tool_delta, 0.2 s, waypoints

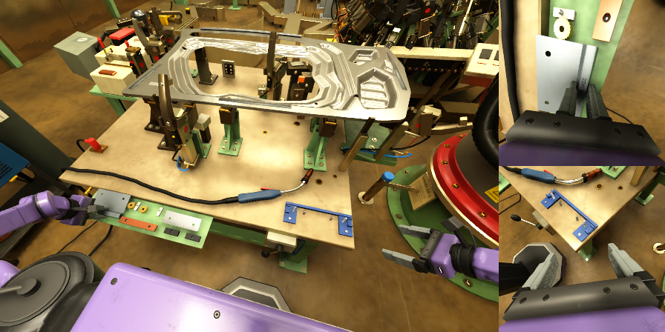R 424 570 157, -42 76 49, 75 0 66, 94. L -574 704 305, 11 94 33, -19 34 -92, 22. Base. Head 14 53. Camera 705, 0 80 60, 100 0 0

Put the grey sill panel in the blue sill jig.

R500500500 L499501500500500500496
